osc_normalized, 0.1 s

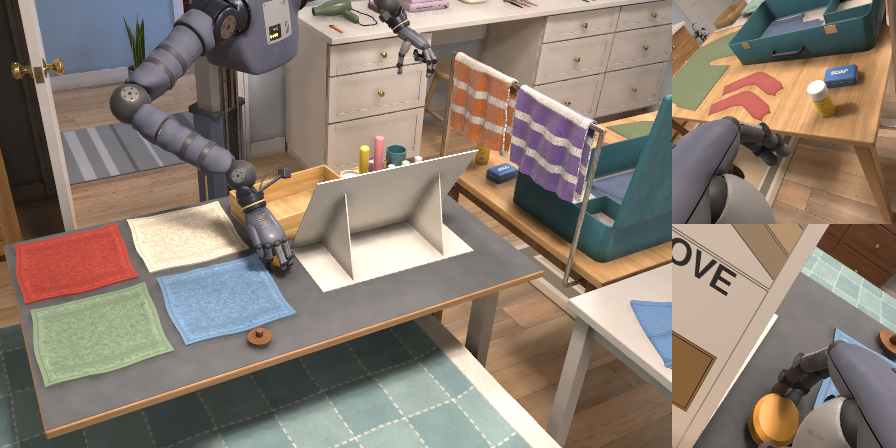R 453 -497 22, 8 16 -98, 86 -51 -1, 39, tips 15 19 124, 24 73 125, 6 72 125, -10 40 59, -21 41 53. L 399 351 223, 8 -16 -98, -98 -18 -5, 78, tips 15 0 124, 24 -93 126, 6 -93 125, -10 -40 66, -21 -39 59. Base. Camera 1239 -1654 1004, -41 74 -53, 87 50 3

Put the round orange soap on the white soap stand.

[0.000, 0.000, 0.012, 0.000, 0.000, 0.000, 0.49, 0.000, 0.000, 0.000, 0.000, 0.000, 0.000, 0.000, 0.000, 0.000, 0.000, 0.000, 0.000, 0.000, 0.000, 0.000, 0.000, 0.000, 0.000, 0.000, 0.000, 0.000, -0.62, 0.000, 0.000, 0.000, 0.000, 0.000, 0.000, 0.000, 0.000, 0.000, 0.000, 0.000, 0.000, 0.000, 0.000, 0.000, 0.000, 0.000, 0.000]
